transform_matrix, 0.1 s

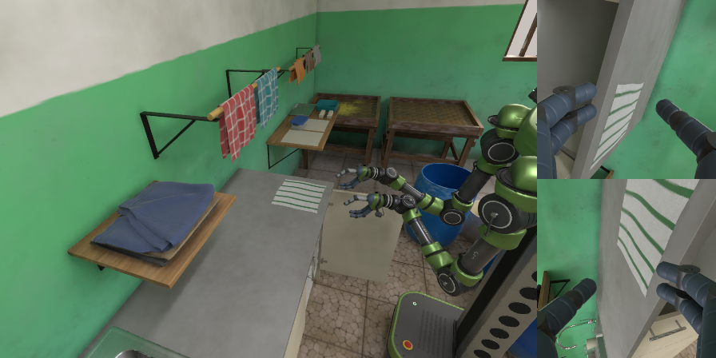R 664 -91 1024, 82 42 -37, -25 -32 -91, 58, tips 0 -39 145, 12 37 146, -12 37 146. L 564 67 995, 84 33 -44, 35 29 89, 58, tips 0 38 146, 12 -37 146, -12 -37 147. Base. Camera 354 1082 1838, 45 -70 -56, -86 -51 -5
right matrix: 0.508 -0.250 0.824 0.664 -0.847 -0.319 0.425 -0.091 0.157 -0.914 -0.374 1.024; gripper: 0.058; thumb: 0.000 -0.039 0.145; index: 0.012 0.037 0.146; middle: -0.012 0.037 0.146
left matrix: -0.418 0.352 0.838 0.564 0.899 0.293 0.325 0.067 -0.131 0.889 -0.439 0.995; gripper: 0.058; thumb: 0.000 0.038 0.146; index: 0.012 -0.037 0.146; middle: -0.012 -0.037 0.147
base: 0.000 0.000 0.000

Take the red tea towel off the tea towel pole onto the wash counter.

right matrix: 0.504 -0.292 0.813 0.664 -0.864 -0.183 0.470 -0.097 0.011 -0.939 -0.344 1.025; gripper: 0.059; middle: -0.012 0.037 0.147
left matrix: -0.493 0.298 0.817 0.557 0.870 0.175 0.461 0.086 -0.006 0.938 -0.346 1.025; gripper: 0.059; thumb: 0.000 0.039 0.146; index: 0.012 -0.038 0.146
